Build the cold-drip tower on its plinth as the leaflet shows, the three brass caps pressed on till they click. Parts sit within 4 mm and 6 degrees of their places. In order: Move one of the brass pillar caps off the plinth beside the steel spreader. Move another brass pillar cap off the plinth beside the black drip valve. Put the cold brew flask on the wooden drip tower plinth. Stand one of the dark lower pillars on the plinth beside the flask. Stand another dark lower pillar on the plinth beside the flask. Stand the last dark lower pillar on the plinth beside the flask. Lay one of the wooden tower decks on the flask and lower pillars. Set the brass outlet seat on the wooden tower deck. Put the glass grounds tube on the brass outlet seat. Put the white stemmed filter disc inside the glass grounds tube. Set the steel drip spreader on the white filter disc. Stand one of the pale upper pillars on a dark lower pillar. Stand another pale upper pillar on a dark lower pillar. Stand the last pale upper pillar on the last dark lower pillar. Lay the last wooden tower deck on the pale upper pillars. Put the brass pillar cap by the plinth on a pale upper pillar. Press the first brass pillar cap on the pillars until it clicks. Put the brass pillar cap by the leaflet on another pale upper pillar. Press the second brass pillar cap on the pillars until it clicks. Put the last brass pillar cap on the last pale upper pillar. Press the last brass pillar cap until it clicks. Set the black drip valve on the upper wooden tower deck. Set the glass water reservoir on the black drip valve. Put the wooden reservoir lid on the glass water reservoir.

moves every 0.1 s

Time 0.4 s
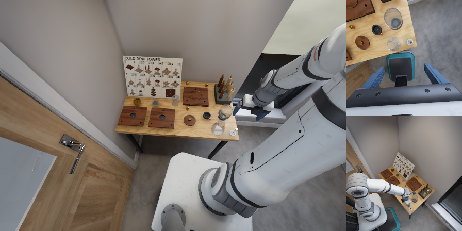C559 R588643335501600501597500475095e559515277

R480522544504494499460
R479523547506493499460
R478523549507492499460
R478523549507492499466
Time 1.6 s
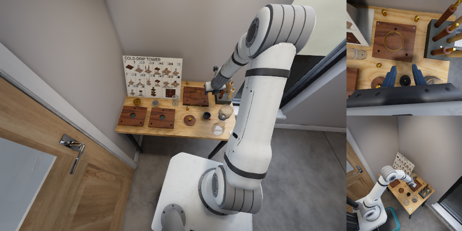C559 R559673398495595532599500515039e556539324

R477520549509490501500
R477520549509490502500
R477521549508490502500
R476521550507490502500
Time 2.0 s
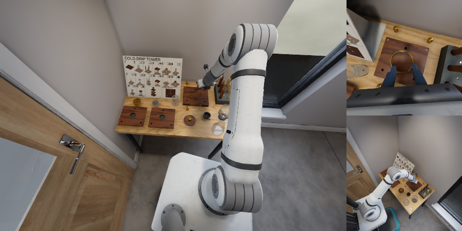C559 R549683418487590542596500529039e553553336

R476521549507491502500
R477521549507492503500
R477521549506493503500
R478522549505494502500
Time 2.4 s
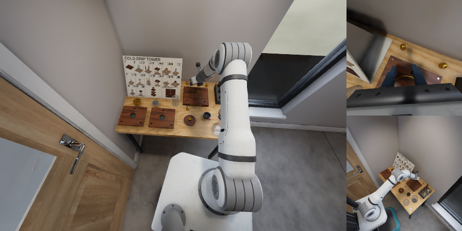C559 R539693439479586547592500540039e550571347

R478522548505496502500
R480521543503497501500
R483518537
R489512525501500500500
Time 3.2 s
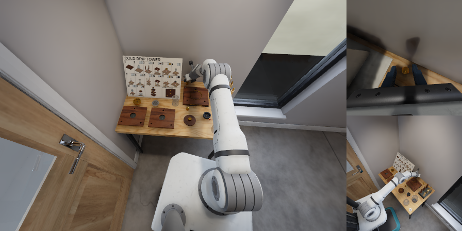C559 R530702457477584549590500543039e545596354

R501505501
R502514501
R502519500
R501517500
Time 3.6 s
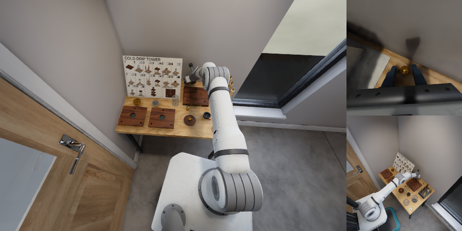C559 R531708458477584549590500543039e546601355

R500509500
R500504499
hold
R500500500500500500479
hold
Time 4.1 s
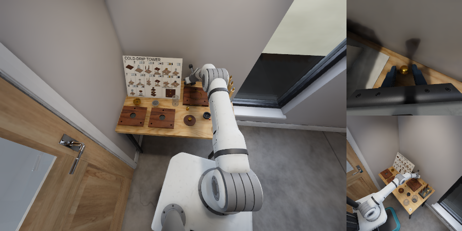C559 R531710458477584549590500543039e546603355

hold
hold
hold
hold
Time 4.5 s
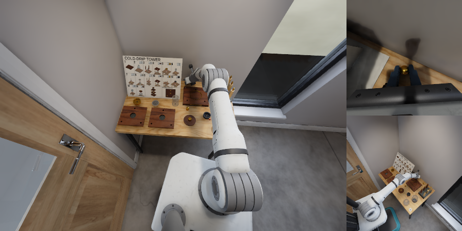C559 R531710458477584549590500543022e546603355

hold
hold
R503483498500503500500
R507466496500507500500
R511454492500512500500
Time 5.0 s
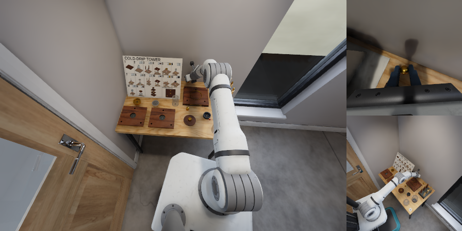C559 R533701457480584551593500536022e546596354

R514453488500516500500
R511456486500517500500
R507462485500517501500
R504466485500517501500
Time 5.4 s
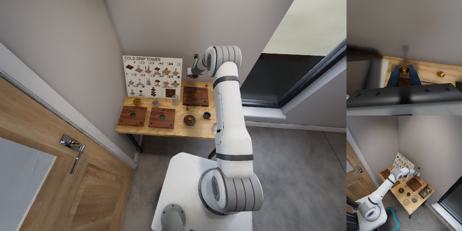C559 R537683451493584554599500512022e544575349

R500471484499515500500
R496475483499514500500
R495478483500514500500
R491479481500515500500
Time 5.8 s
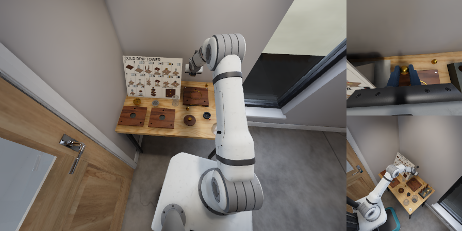C559 R535672443505584554600500490022e540563342

R484482478500517500500
R478484476500518500500
R472490473500519500500
R465496470500521501500
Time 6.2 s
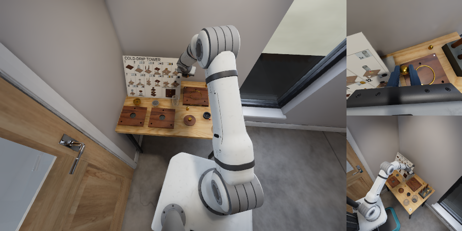C559 R525666432520584551593500464022e530555336

R459504469500520501500
R457511470499518500500
R458517472499512500500
R458522474500506500500
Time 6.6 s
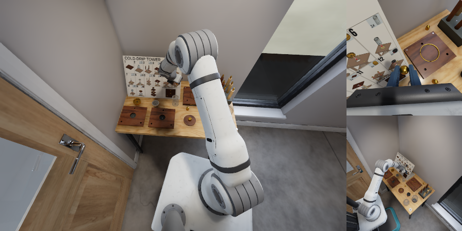C559 R507672420531584545583500444022e516556333

R460526476
R461530477
R465535477
R470540478
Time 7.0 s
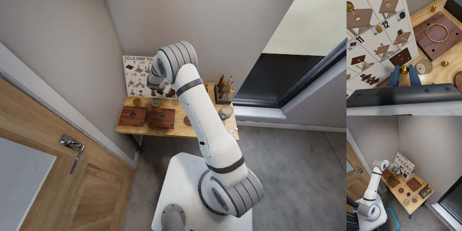C559 R491686410531583545582500443022e504563332

R477543479
R485546480
R494543483
R501535488
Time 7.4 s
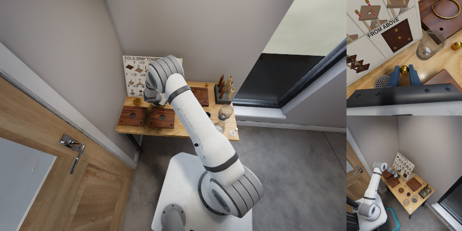C559 R486705402531583545582500443022e495575333

R504521493
R502508497
hold
hold
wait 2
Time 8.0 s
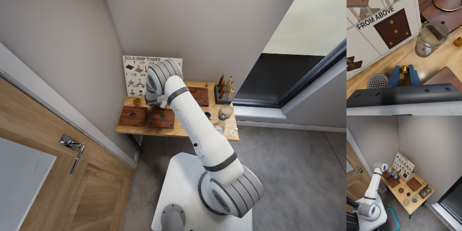C559 R486708401531584545583500444022e495579335

hold
R501499500
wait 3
R500501500
R500503500
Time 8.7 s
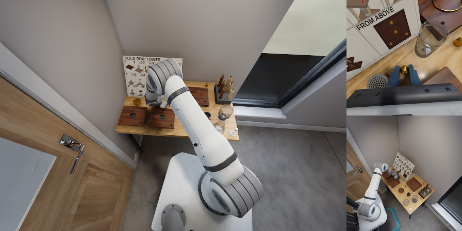C559 R486708401531584545583500444022e495579335

R500504500
R500505500
R500505499
R500500500
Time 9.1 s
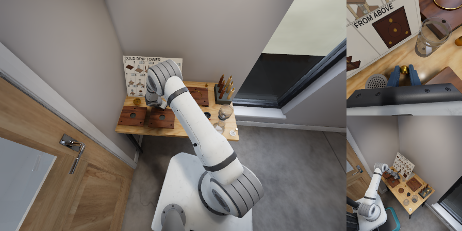C559 R486710401531583546582500443022e494580335

hold
hold
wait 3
R500500499500500500510
R500500499500500500509
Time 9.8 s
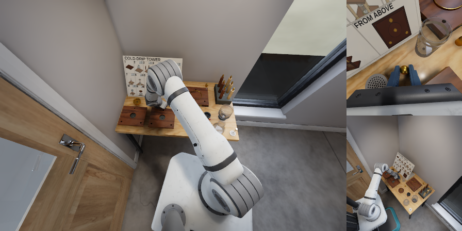C559 R486710401531584545583500444022e494580335

hold
hold
hold
hold
R500481500499500501500
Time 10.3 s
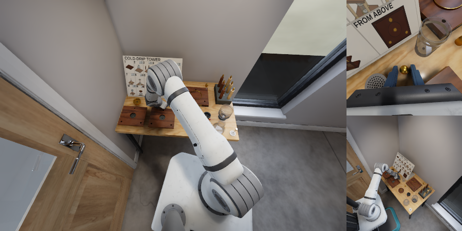C559 R486710401531584545583500444031e494580335

R500462500499499501508
R502450500498499501500
R506449502497498501500
R520457509496497502500
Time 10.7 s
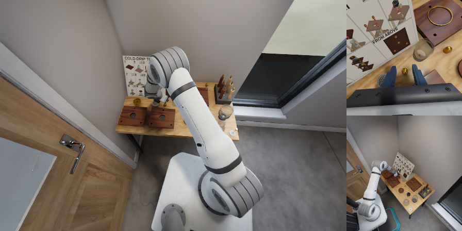C559 R487691401529585543584500445039e500564330

R534468515495497502500
R544482522495496503500
R548492524495496503500
R549499525495496502500
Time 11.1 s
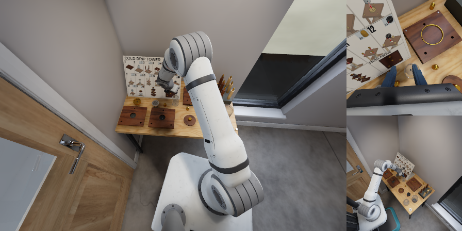C559 R505682409523590538587500450039e515557333

R549502526495495502500
R548505526494495503500
R548507527494495503500
R547508527495495502500
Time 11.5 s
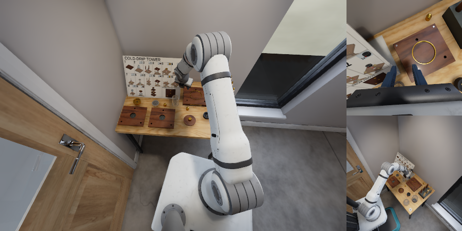C559 R526684421516594531590499456039e529561340

R547510527495495502500
R546512528494496502500
R545514529495496502500
R544516528496496502500
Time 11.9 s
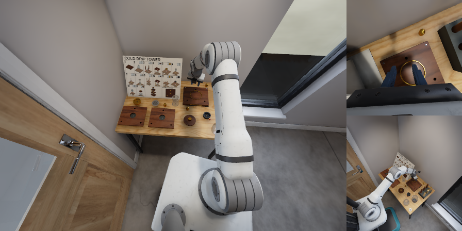C559 R546689433511596524592499462039e543572347

R544518528496496502500
R543521529497497502500
R541523528498498501500
R535522523499499500500
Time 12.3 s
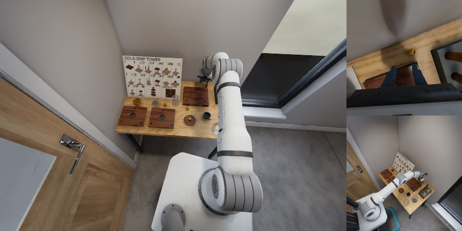C559 R564698445507598519594500466039e554593354

R528518518
R516510511
R506503504
hold
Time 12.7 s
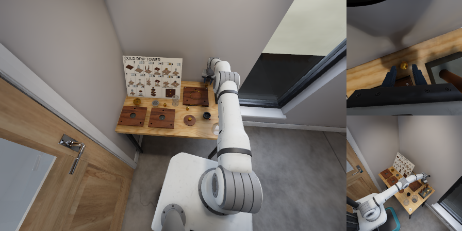C559 R572703450507598519594500466039e559607355

hold
hold
hold
R499508501
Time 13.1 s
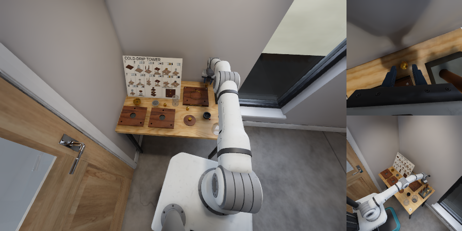C559 R572704451507598519594500466039e559607355

R499516502
R499519501
R500513500
R500506499
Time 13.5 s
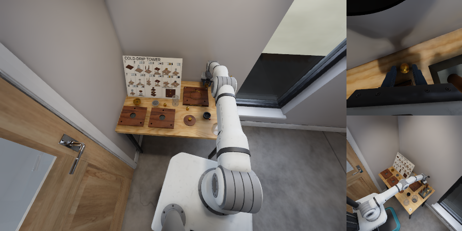C559 R572710451507598519594500466039e558614355

R500502500
hold
R500500500500499500479
hold
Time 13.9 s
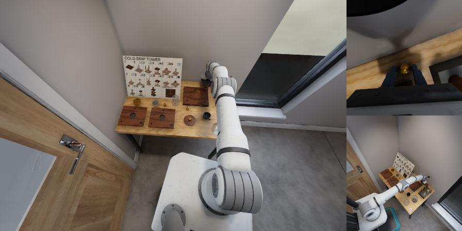C559 R572711451507598519594500467034e558615355

hold
hold
hold
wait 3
R499482497500501500500
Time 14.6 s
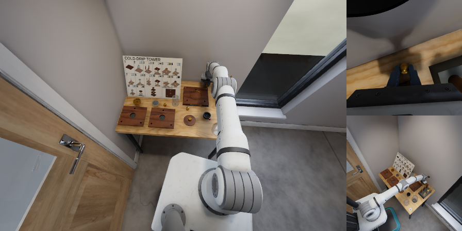C559 R572711451507598519594500467022e558615355

R497466493500502500500
R493457482500503500500
R488462468500505500500
R484471457500506500500
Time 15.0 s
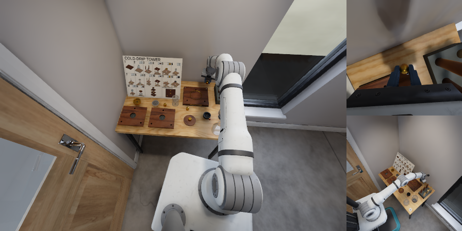C559 R569695443508598520593500462022e557589352

R482483449499506500500
R481493447499506500500
R481499447499506500500
R481504446499506501500
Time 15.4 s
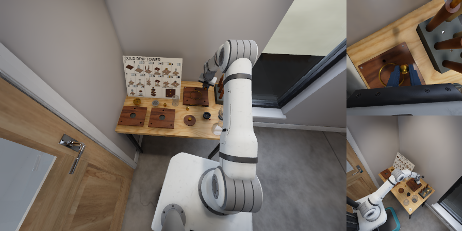C559 R561691421510598519589500454022e552567345

R481508447499506501500
R481512448499506500500
R480517450500506500500
R479524454500505500500
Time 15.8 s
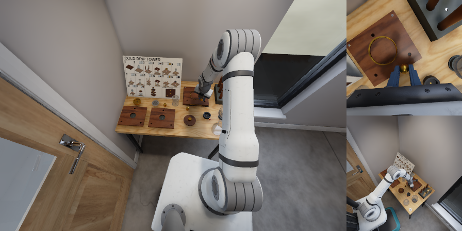C559 R553696399511598518584500446022e547558340

R480529460499504500500
R483530471
R487526483
R493516492500500501500
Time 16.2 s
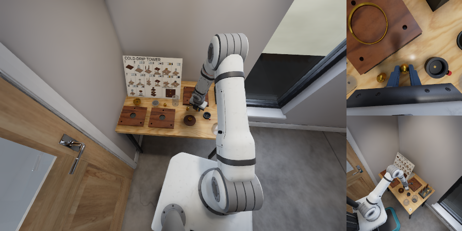C559 R545708386512598517583499444022e541563343

hold
hold
hold
R500500500
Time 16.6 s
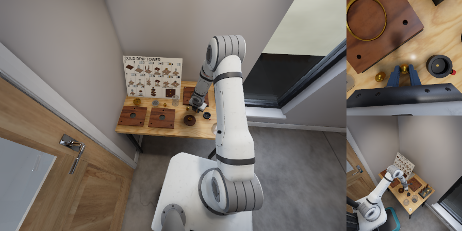C559 R545709385511598517583500444022e541564343

R500502500
R500503500
R500504500
R500505500
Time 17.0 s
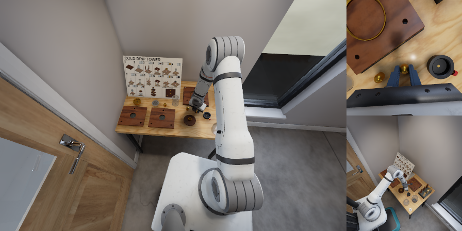C559 R545710385511598517583500444022e541565344

R500505500
R500500500
hold
hold
